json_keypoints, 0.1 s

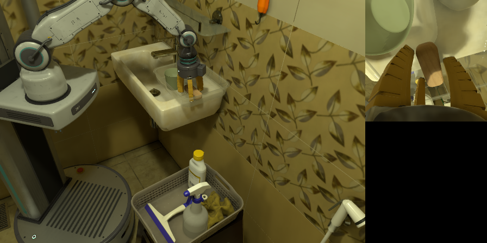R 526 238 861, 9 5 -99, 70 71 10, 67. Camera 724 -719 1507, -18 76 -63, 97 25 2
{"arm": {"points": [515.2, 232.5, 980.0, 496.1, 207.4, 856.4, 556.8, 268.6, 865.0]}}

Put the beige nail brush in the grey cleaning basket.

{"arm": {"points": [515.1, 232.3, 979.9, 509.9, 221.4, 858.3, 542.7, 254.5, 862.9]}}
